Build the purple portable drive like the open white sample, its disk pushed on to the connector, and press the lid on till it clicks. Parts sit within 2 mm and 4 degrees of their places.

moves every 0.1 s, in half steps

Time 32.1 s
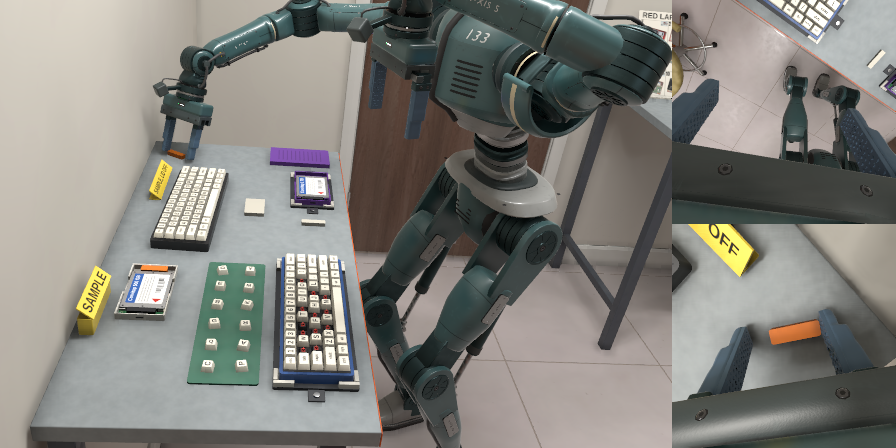C530 R424663596484594470413500549057e490591658 L529586481499600500461500592110e596550452

hold
hold
hold
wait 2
R498480499
R503460499
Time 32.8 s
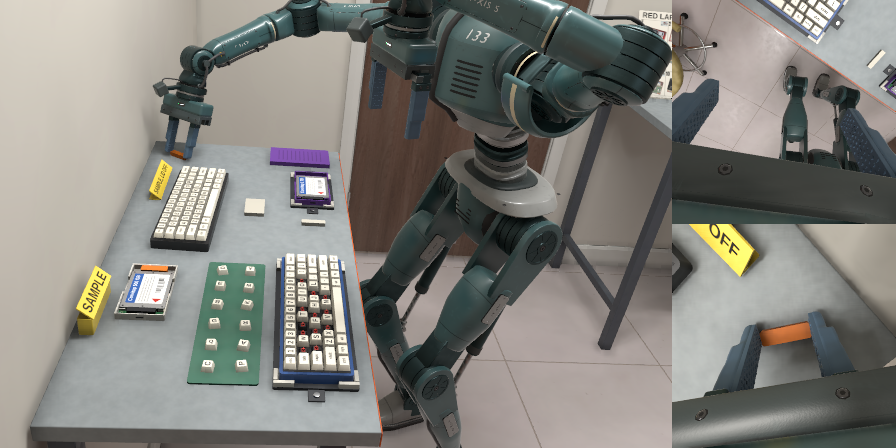C530 R424662596484594470413500549044e490591658 L528586481499600500461500592110e596550452

R520444496500496500500e509468524
R547442493498490499500e513466536
R579460487497484501500
R605486483496478501500
R617498479496476501500
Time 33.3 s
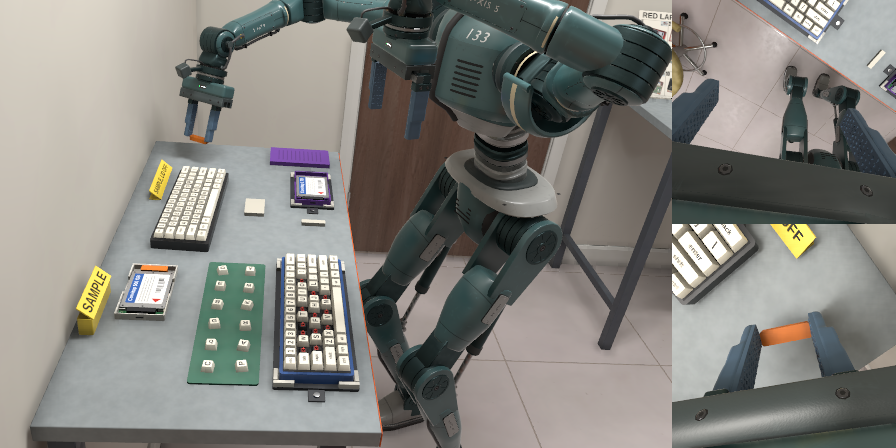C530 R436651594485594468409500541044e495584668 L529586481499600500461500592110e596550452

R620502478496476501500
R622502478494474500500
R621502480494474500500
R619500480494476500500
R622500478496476499500e518494523
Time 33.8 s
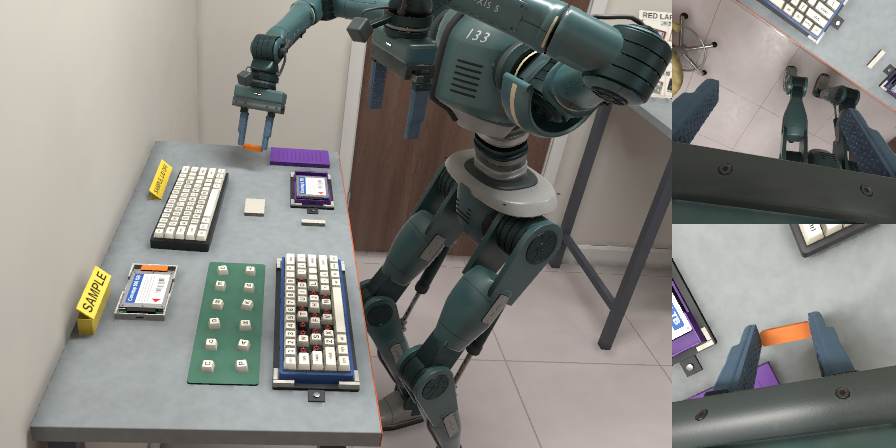C530 R471651589493591460402500518044e503585679 L529586481499600500461500592110e596550452

R621502480496474499500
R617502479494474498500
R605510479494478498500
R584518476496484499500
R552526478498490499500
